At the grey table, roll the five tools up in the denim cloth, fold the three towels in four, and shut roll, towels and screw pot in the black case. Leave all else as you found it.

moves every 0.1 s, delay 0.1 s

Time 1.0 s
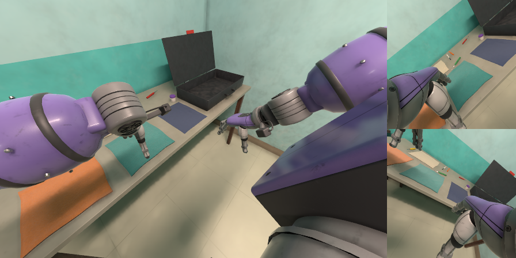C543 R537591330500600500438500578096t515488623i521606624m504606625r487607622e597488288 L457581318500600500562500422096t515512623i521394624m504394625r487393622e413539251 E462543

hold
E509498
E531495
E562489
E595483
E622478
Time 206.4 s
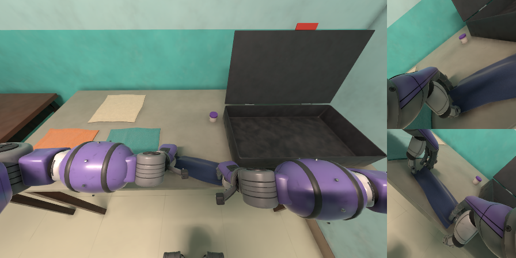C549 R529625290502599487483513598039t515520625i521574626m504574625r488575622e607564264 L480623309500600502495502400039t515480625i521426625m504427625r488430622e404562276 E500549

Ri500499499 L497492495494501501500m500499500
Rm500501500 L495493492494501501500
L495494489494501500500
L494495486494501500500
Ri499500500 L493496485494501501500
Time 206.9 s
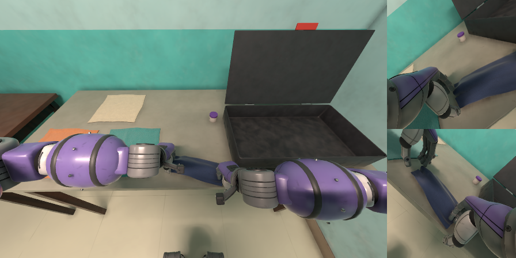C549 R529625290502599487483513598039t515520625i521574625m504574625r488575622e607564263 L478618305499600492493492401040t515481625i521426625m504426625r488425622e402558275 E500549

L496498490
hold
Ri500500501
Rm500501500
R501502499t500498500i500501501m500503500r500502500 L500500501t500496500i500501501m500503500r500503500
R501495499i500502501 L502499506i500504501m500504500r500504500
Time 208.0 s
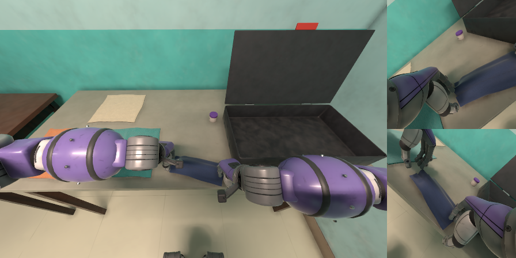C549 R529620290502599487484513598043t514518625i521576626m504577625r488577622e608562264 L478616306499599487491487401027t515472624i521431625m504430625r488429622e401557276 E500549

R499498508503506502500 L503501510504501498500
R499499510503507502500 L504501510504501498500t500501500
R499499513504507502500 L504500509503501498500
R499499515504507502500 L504501509503502498500
R498499517504506502500 L503501509504501498500
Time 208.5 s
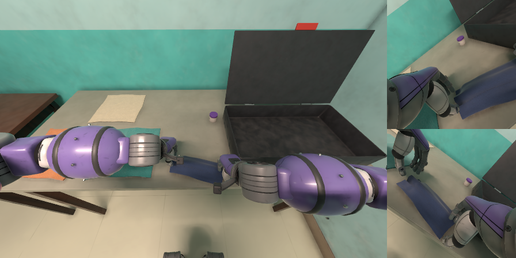C549 R529619296497600493495507600043t514518625i521576625m504576625r488577622e607564265 L480616311502600493489493401032t515476624i521430626m504429625r488429622e402557277 E500549

R497499519504506502500e494501508 L503502509504501497500
R497499521504507502500 L503502508504501497500
R497500521504507502500 L502502508504501498500
R498500513
hold
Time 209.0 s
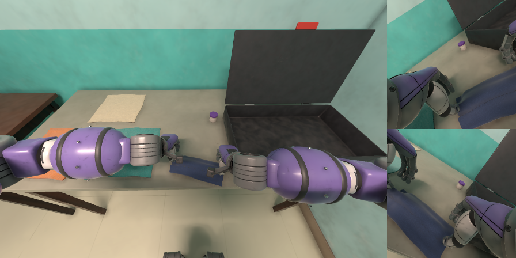C549 R527618306493600501508500600043t515518625i521576625m504576625r488577622e603565268 L482617316506600500487500401032t515476624i521430626m504429625r488429622e402558276 E500549

hold
hold
R502503500 L502503500
R504505500 L503506500
R504506500 L503507500
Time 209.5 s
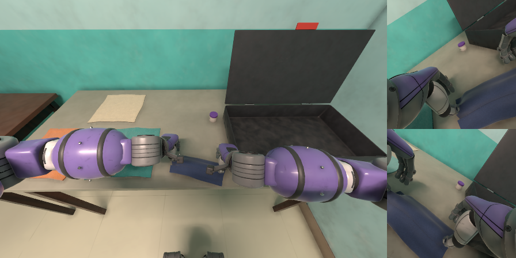C549 R527619307493600502508499600043t515518625i521576625m504576625r488577622e603566268 L483618317507600500486501401032t515476624i521430626m504429625r488429622e402558276 E500549

R503506500 L503507500
R501506500 L502507500
R500505500 L500507500
R500505500 L500507500
R500506500 L500507501
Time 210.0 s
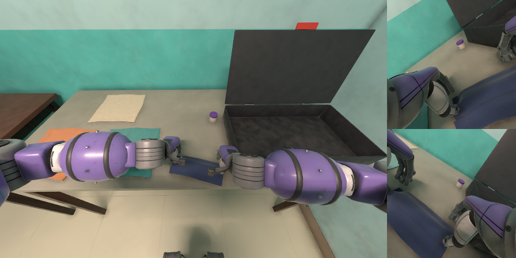C549 R528622307493600502508499600043t515518625i521576625m504576625r488577622e604566266 L483622317507600500487501401032t515476624i521430626m504429625r488429622e403561276 E500549

R500506500 L500507501e501500500
R500506500 L500507501e500499500
L500505500
hold
hold
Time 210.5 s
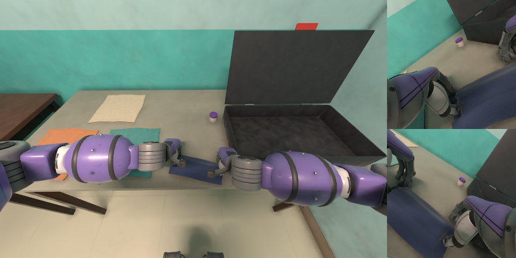C549 R528625307493600501508499600043t514518625i521576625m504576625r488577622e604568266 L484625317507600500487501401032t515476624i521430626m504429625r488429622e404562276 E500549

hold
R500502500 L500501501
R500503500 L500503501
R500504500 L500504500
R500504500 L500504500
R500503500 L500503500
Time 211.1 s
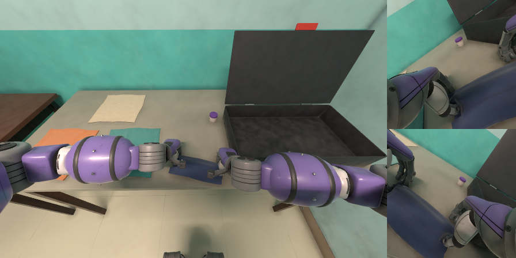C549 R528626307493600502508499600043t515518625i521576625m504576625r488577622e603568266 L484626317507600500486501401032t515476624i521430626m504429625r488429622e404562276 E500549

R500503500t501500500
hold
Lt500501500
hold
Rt500505500i500495500m500495500r500494500 Lt500496500i500506500m500505500r500505500
hold
Ri500495500m500495500r500494500 Li500506500m500505500r500505500
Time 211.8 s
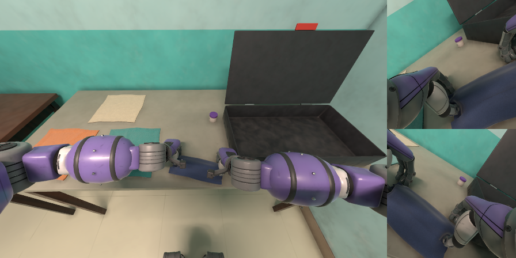C549 R528626308493600501508499600040t515519624i521574626m504573625r488574622e603568266 L484626317507600500486501401028t515475624i521432626m504432625r488431622e404562276 E500549

Rt500504500i500494500m500495500r500494500 Lt500496500i500506500m500505500r500505500
Rt500504500i500495500m500495500r500494500 Lt500496500i500506500m500505500r500505500
Rt500505500i500494500m500495500r500494500 Lt500496500i500507500m500505500r500505500
Rt500505500i500494500m500495500r500494500 Lt500495500i500507499m500505500r500505500
Rt500505500i500494500m500495500r500494500 Lt500495500i500507499m500505500r500505500
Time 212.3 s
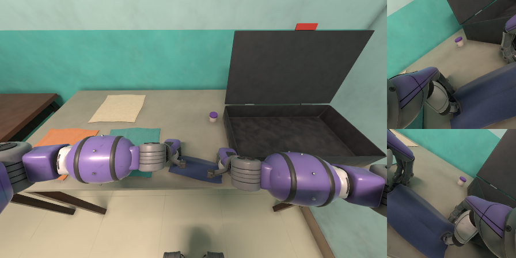C549 R528626308493600501508499600028t515523625i521566626m504566625r488564622e603568266 L484626317507600500486501401015t515471624i521442626m504440625r488439622e404562276 E500549

Rt500506500i500494500m500495500r500494500 Lt500495500i500507500m500505500r500505500
Rt500506500i500493500m500495500r500494500 Lt500495500m500505500r500505500
Rt500507499i500493499m500495500r500494500 Lt500494500i500507499m500505500r500505500
Rt500507499i500492499m500495500r500494499 L499503500t500494500i500506498m500505500r500506500
Rt499507499i500492499m500495500r500494499 L499503500500500500500t500493499m500505499r500506500
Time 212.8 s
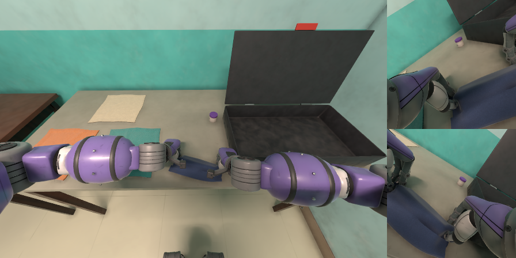C549 R528626308493600501508499600015t516528625i521558626m504558625r488555622e603568266 L484626317507600500486501401003t515466625i521449626m504447626r488447622e404562276 E500549

Rm500495500r500494500 Lt500498499m500506500r500505500
Rt499506500i500492499m500495500 Lt501485495i499509497m500503498
Rt499501500i500492498m500495500r500497500 Lt503472489i498516493m501506496
Ri500496499m500495500 Lt504462482i497522489m501508494
Rt499508498i499494498m500499499
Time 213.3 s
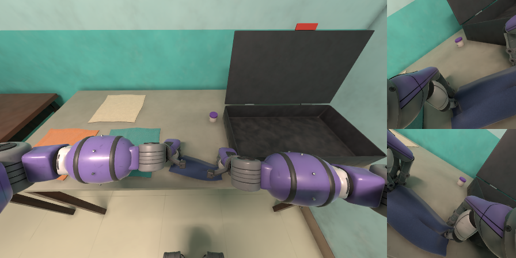C549 R528626308493600502508499600006t516531625i522553626m504550626r488548622e603568266 L484626317507600500486501401000t515464625i521449626m505451625r488453622e404562276 E500549

R500503500t501521493i498487495m500496497
Rt502533487i497480491m501494495
Rt503533485i498479490m501493496
hold
Rt503530485m500494497
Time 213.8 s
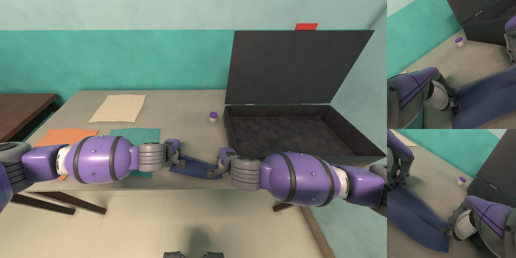C549 R528626308493600502508499600000t516538623i521552626m505547623r488547622e603568266 L484626317507600500486501401000t515464625i521449626m505451625r488453622e404562276 E500549

Rt503530485i498477489m500493497
hold
R501502501
Rt504531485
Rm501493496
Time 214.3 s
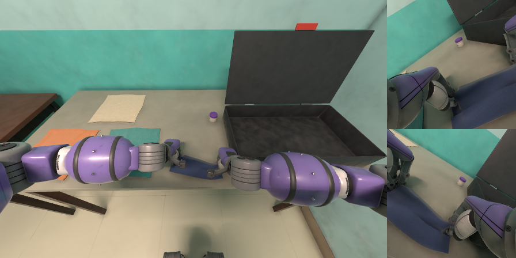C549 R528626308493600502508499600000t516539623i521552626m504546624r488547622e603568266 L484626317507600500486501401000t515464625i521449626m505451625r488453622e404562276 E500549

hold
Ri497476489 L499503499
hold
R500502501
hold
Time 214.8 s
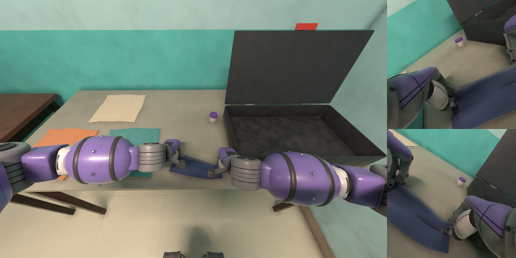C549 R528626308493600502508499600000t517538624i522551626m507547624r488547622e603568266 L484626317507600500486501401000t515464625i521449626m505451625r488453622e404562276 E500549

hold
hold
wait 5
R499500501 L499501499
R499498501 L499499499
R500497501 L500497500
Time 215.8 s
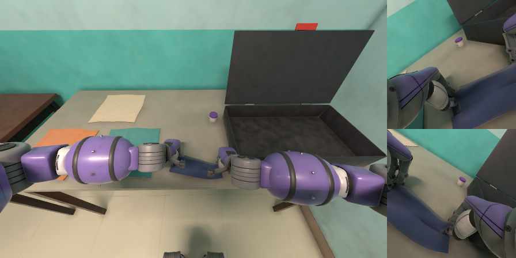C549 R528626308493600502508499600000t517538624i522551626m507547624r488547622e603568266 L484626317507600500486501401000t515463625i521449626m505451625r488453622e404562276 E500549

R500496501t501525489i497481491m497494497 L500496500
R500495501t501523490i497482492m497495497 L500495500
R500495501t502524490 L500495500
R500496501 L500496500
R500496501t503525489i499480491m501495498 L500496500
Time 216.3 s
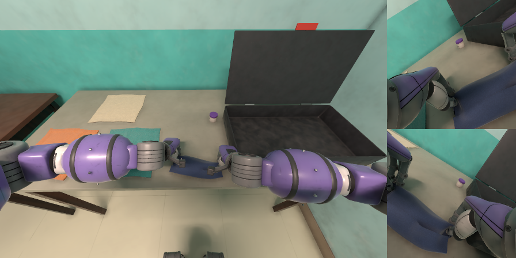C549 R528624309493600502508499600000t515539624i520552626m504546623r488547622e604567266 L484624317507600500486501401000t515463625i521449626m505451625r488453622e404562276 E500549

R500495501t503526489i499479491 L500495500
R500495501t503526488 L500495500
R500495501t503527488i498479490m501494497 L500495500
R500496502t503528487i498479490 L500496500
R500497501t503529487i498478490 L500497500
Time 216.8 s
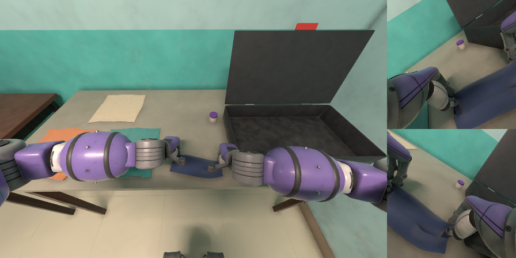C549 R528621309493600502508499600000t516539624i521552626m505546624r488547622e604566267 L483621317507600500486501401000t515463625i521449626m505451625r488453622e403561276 E500549

Rt503529486
R500500500i497477489m500493496
Rt503530485
Rt503531485i497477489
hold
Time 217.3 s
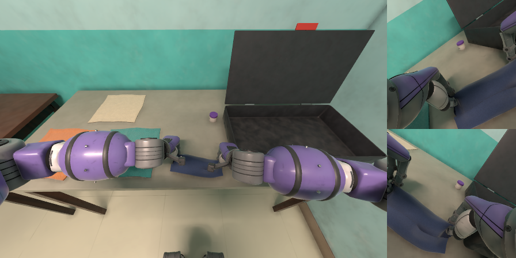C549 R528621310493600502508499600000t516539624i522552626m504546624r488547622e604566267 L483621317507600500486501401000t515463625i521449626m505451625r488453622e403560276 E500549

Rt503532484i496476488
Rm501492496
hold
hold
Rm502494496
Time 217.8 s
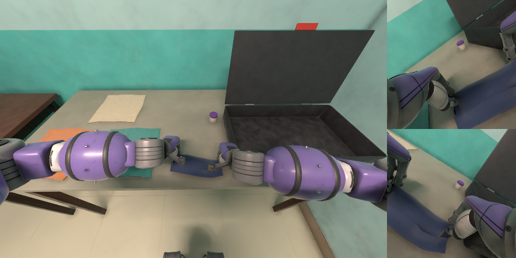C549 R528621310493600502508499600000t516539624i522552626m503544624r488547622e604566267 L483621317507600500486501401000t515463625i521449626m505451625r488453622e403560276 E500549

hold
R500499504e500497504 L500499503
R500497508e499495506 L500498505
R500496510 L500497507
R500496511 L500496507
R500497510 L500496507
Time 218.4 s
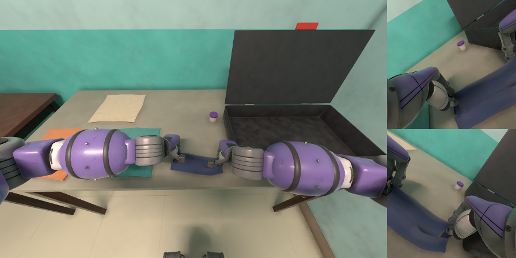C549 R528619312493600502508499600000t516539624i522552626m503544624r488547622e603564269 L484620319507600500486501401000t515463625i521449626m505451625r488453622e404560277 E500549

R500497509 L499497506
R501497509 L499497506
R501497510 L500497507e500494503
R500496510 L500496507
R500496510 L500497506
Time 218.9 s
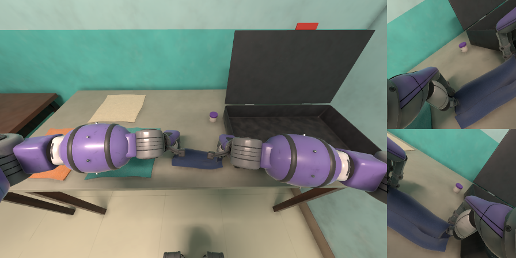C549 R529618318493600501508499600000t516539624i522552626m503544624r488547622e603563271 L483618322507600500486501401000t515463625i521449626m505451625r488453622e404558278 E500549

R500497510 L500497506
R500497510 L500496506
R500497510 L500497507
R500497509 L500497507
R500497510 L500496507
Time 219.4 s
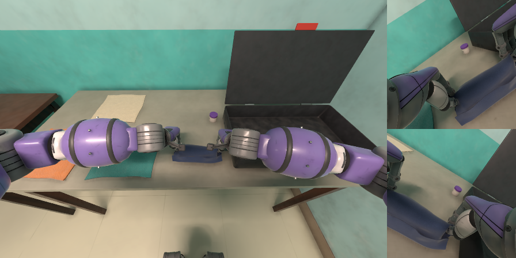C549 R528616323493600501508499600000t516539624i522552626m503544624r488547622e601562272 L483617326507600500486501401000t515463625i521449626m505451625r488453622e405557279 E500549

R500497509 L500496506
R500498505
hold
hold
hold
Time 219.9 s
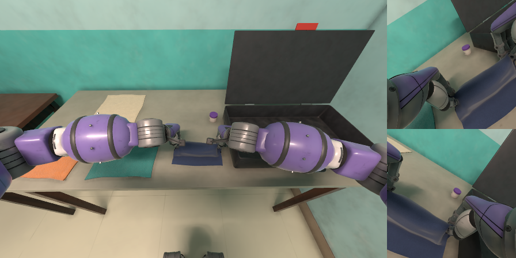C549 R528615327493600502508499600000t516539624i522552626m503544624r488547622e601562274 L483615328507600500486501401000t515463625i521449626m505451625r488453622e405556280 E500549

hold
R500496505 L499496505
R499492511 L498492510
R498490514 L498491513
R498491513 L498492512
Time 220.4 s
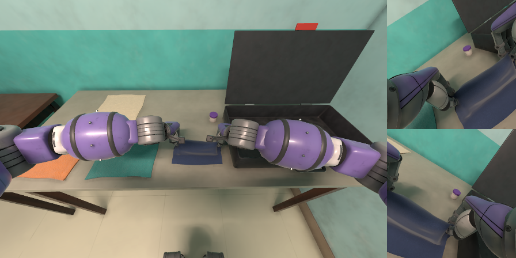C549 R528614329493600502508499600000t516539624i522552626m503544624r488547622e600561275 L483614330507600500487501401000t515463625i521449626m505451625r488453622e405555280 E500549

R498491513e496493509 L498490513
R498491513 L499490512e501492505
R498490513 L498491512e501491505
R498490513 L498491513
R499491513 L498491512
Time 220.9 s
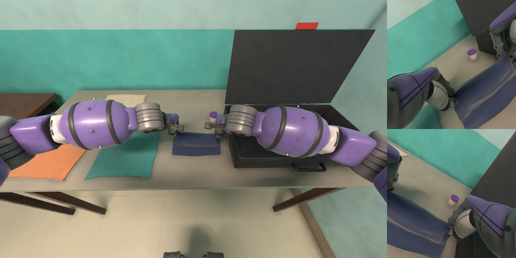C549 R527608336493600501508499600000t516539624i522552626m503544624r488547622e598558279 L482608337507600500486501401000t515463625i521449626m505451625r488453622e406551282 E500549

R498491513 L498490512
R498491513 L498491512
R498491513 L498491512
R498491513 L499491512
R499491513 L499491512
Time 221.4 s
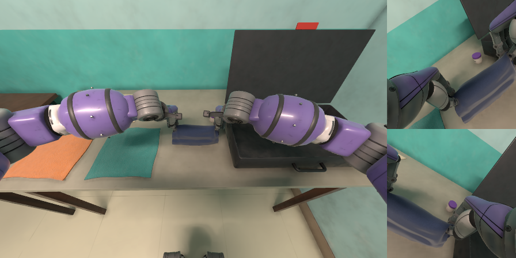C549 R526603343493600501508499600000t516539624i522552626m503544624r488547622e595555282 L481604343507600500486501401000t515463625i521449626m505451625r488453622e407548284 E500549

R499491513 L498491512
R498491512 L498491511
R499494507 L499494507
R500498503
L500500500
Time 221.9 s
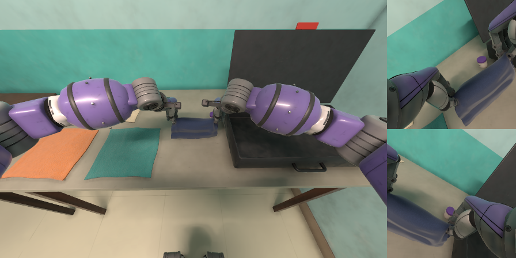C549 R525599349493600501508499600000t516539624i522552626m503544624r488547622e592554285 L480599349507600500486501401000t515463625i521449626m505451625r488453622e408546286 E500549

hold
hold
hold
hold
hold
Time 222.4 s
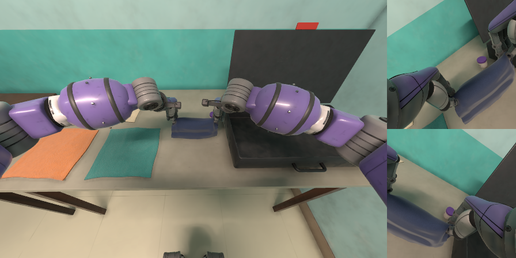C549 R525599349493600502508499600000t516539624i522552626m503544624r488547622e592554285 L480599349507600500486501401000t515463625i521449626m505451625r488453622e408546286 E500549

hold
hold
hold
R500505495 L500505495
R500509490 L500509491
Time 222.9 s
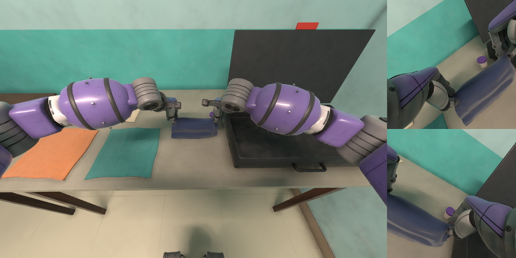C549 R526599349493600502508499600000t516539624i522552626m503544624r488547622e592554285 L480599349507600500486501401000t515463625i521449626m505451625r488453622e408546286 E500549

R500511488 L500511488
R500510488e504502496 L500511488
R500509489 L500509489
R500508489 L500508489
R500507488 L500507488e496501496
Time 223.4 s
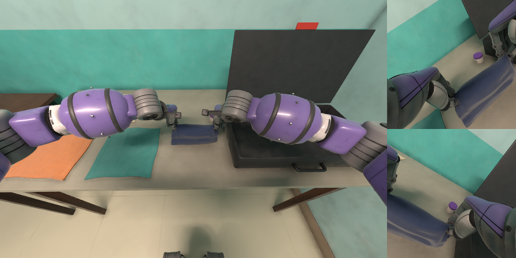C549 R525605344493600502508499600000t516539624i522552626m503544624r488547622e594556282 L480605343507600500487501401000t515463625i521449626m505451625r488453622e406549284 E500549

R500507487 L500507488e496500496
R500506488 L500506488
R500507488 L500506488
R500506489 L500506488
R500505489 L500506489
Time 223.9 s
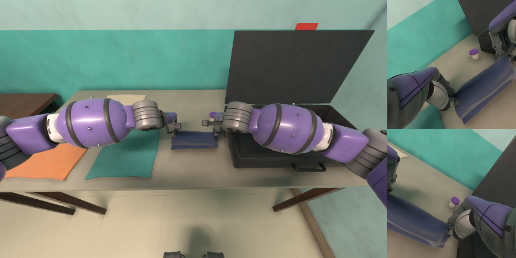C549 R526609337493600502508499600000t516539624i522552626m503544624r488547622e596558280 L480609337507600500486501401000t515463625i521449626m505451625r488453622e405551282 E500549

R500506488 L500506489
R500506488 L500506489
R500505489 L500505488
R500506488 L500505488
R500506489 L500506488
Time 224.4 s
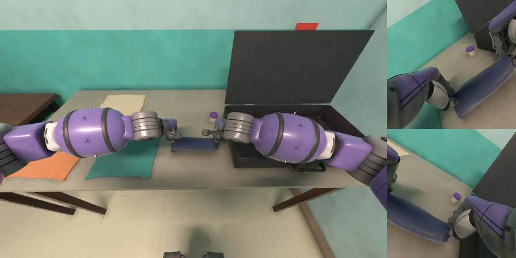C549 R526612331493600502508499600000t516539624i522552626m503544624r488547622e598560277 L480612331507600500486501401000t515463625i521449626m505451625r488453622e403553279 E500549

R500506490 L500506490
R500506491 L500506491
R500506492 L500507492
R500507493 L500507493
R500508494 L500507494
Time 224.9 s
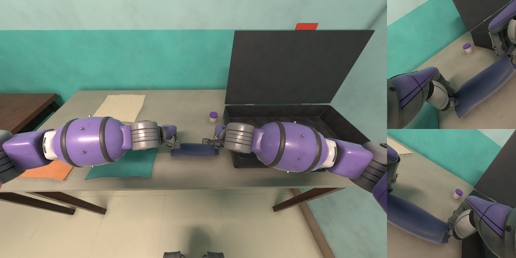C549 R525615326493600502508499600000t516539624i522552626m503544624r488547622e599563275 L480615326507600500486501401000t515463625i521449626m505451625r488453622e402556277 E500549

R500507494 L500508494
R500507495e501501500 L500508495e499501499
R500507497 L500507497
R500507498 L500506498
R500507499 L500506499
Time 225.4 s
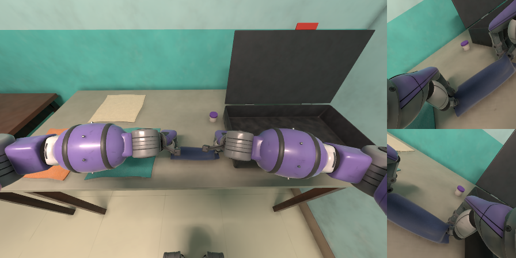C549 R526619323493600502508499600000t516539624i522552626m503544624r488547622e599564274 L480619323507600500486501401000t515463625i522449626m505451625r488453622e402557276 E500549

R500506499 L500506499
R500504499
L500502500
hold
hold
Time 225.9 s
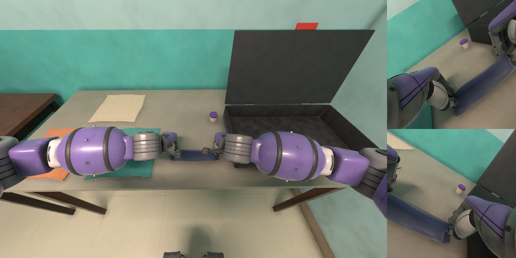C549 R526621322493600502508499600000t516539624i522552626m503544624r488547622e599565273 L480621322507600500486501401000t515463625i522449626m505451625r488453622e402558276 E500549

hold
Rt503529486i497478490m502495497r500501500 Lt504468485i497520491m500507496r500499500
Rt501515493i499493497m501504499r499508501 Lt502482492i499508496m499498498r499492500
Rt500496499i499507499m500515501r500513501 Lt500501498i499492499m499488500r500485500
Rt499488500i499514500m499518501r500514500 Lt499510500i499486500m499485501r500483500
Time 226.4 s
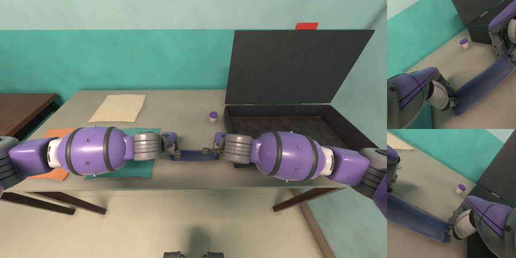C549 R526621322493600502508499600000t516539624i522552626m505546624r487549622e599565273 L480621322507600500486501401000t516462624i522448626m505450624r487451622e402558276 E500549

Rt499485501i499513498m500518501 Lt500513501i499483500m500485501r501489500
Rt499489502m500510501r500508499 Li500490500m500492501r500494500
Rt500497501i500503500m500504501 Lt500504500i500498499m500497500
hold
Rm500499500 Lt500499500m500501500
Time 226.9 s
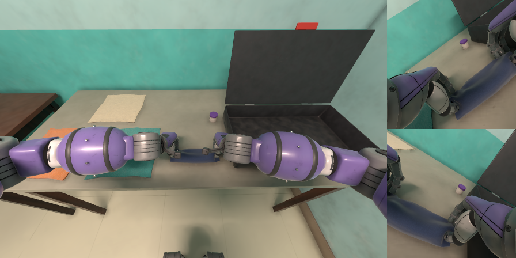C549 R526621322493600502508499600026t515526625i521567625m504567625r487566621e599565273 L480622322507600500486501401026t515473624i521432625m504433625r487434622e402558276 E500549

L500499500
R500499500 L500498500t500497500r500503500
R500498500 L500498500t500493499i500503500m500502500r500504500
R500498500 L500498500t500492498m500502499r500504500
Lt500495499r500503500
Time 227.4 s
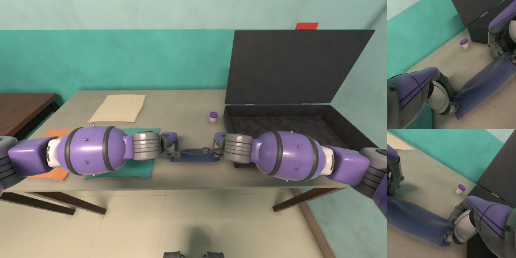C549 R526621322493600502508499600024t515527625i521567626m504566625r487567621e599565273 L480621322507600500486501401019t515469624i521435625m504435625r487437622e402558276 E500549

Lt500499500m500501500r500503500
Lt500502501
hold
Rt500499500m500501500r500501500
R500498500t500494500i500506500m500506500r500506500 L500499500t500504500i500497500m500498500r500498500
R500496500t500488500i500512500m500512500r500512500 L500497500t500511501i500491501m500492501r500490500
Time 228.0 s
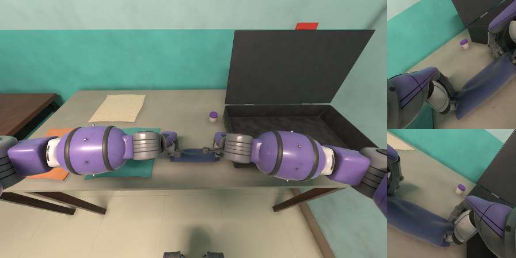C549 R526621322493600502508499600025t515527625i521567626m504567625r487568621e599565273 L480621322507600500486501401016t515467624i521436625m504436625r487440622e402558276 E500549

R500494500t500489500i500512500m500511500r500511500 L500494500t500516501i500486501m500486501r500485500
R500492500i500507500 L500492500t500515500i500488500m500487500
R500489500 L500489500t500509500r500489500
R500488500500499499500 L499488500500498501500
R499485502500497497500 L499485501500495502500
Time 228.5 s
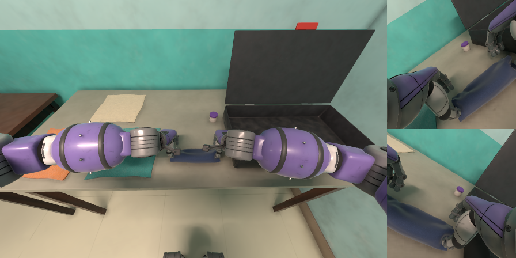C549 R526616322493600502508499600049t515515625i521579626m504579626r487579621e599563274 L480616322507600500487501401049t515485624i521421625m504421625r487423622e401557276 E500549

R498482503500496496500 L498482503500494503500
R497478504500496496500e498486510 L496478504500493504500e506488510
R497475504499495496500 L496475505500492504500
R498481503 L497481504500494503500
R499493501
